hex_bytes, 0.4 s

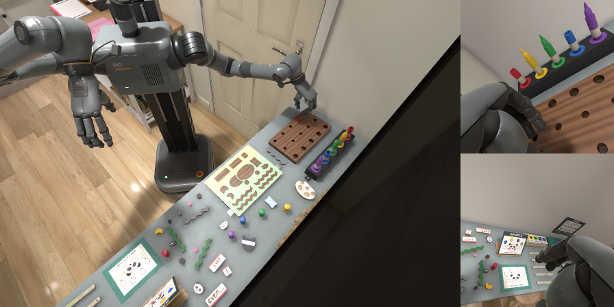R -345 505 410, 0 100 0, 8 0 -100, 96, tips 17 -13 122, 29 106 123, 6 107 125, -18 107 121. L 317 858 775, 2 100 -1, -83 2 55, 24, tips 17 -26 123, 25 -67 124, 6 -67 124, -13 -40 67. Base. Camera 967, -2 85 53, 100 3 0

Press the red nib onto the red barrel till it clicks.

8008008008008008000008008008008008008008008008008008008007F5825AC67F37FE815D7D7FE7C080380383380080083D806800800800800800800
